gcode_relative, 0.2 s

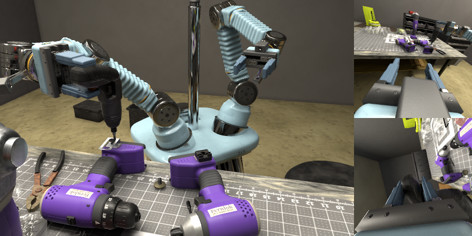R 513 -572 220, 91 42 -2, -4 2 -100, 46. L 431 -110 153, 49 -85 -16, -87 -50 0, 70. Camera 1037 -686 366, -80 45 -40, 49 87 -1

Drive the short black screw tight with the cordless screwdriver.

T1 G91 G1 X-0.3 Y0.2 Z3.3 A0.0 B0.0 C0.0 S35.8
